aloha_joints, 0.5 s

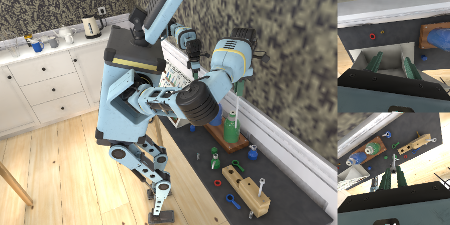R joints 143 54 -97 106 113 -103 51, 440 -288 429, 0 -1 -100, 3 -100 1, 16. L joints 117 56 -101 132 -91 84 -106, 363 222 221, 0 0 -100, -3 -100 0, 61. Torso joints 451. Base. Camera 141 -1027 941, 2 80 -61, 99 -11 -11
[2.045, 0.974, -1.755, 2.304, -1.594, 1.461, -1.845, 0.55, 2.493, 0.948, -1.701, 1.842, 1.964, -1.798, 0.884, 0.14, 0.451, 0.000, 0.000, 0.000]

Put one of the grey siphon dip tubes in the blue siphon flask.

[2.048, 0.975, -1.753, 2.306, -1.592, 1.462, -1.844, 0.55, 2.530, 0.640, -1.676, 1.769, 2.079, -1.724, 1.110, 0.00, 0.450, 0.000, 0.000, 0.000]
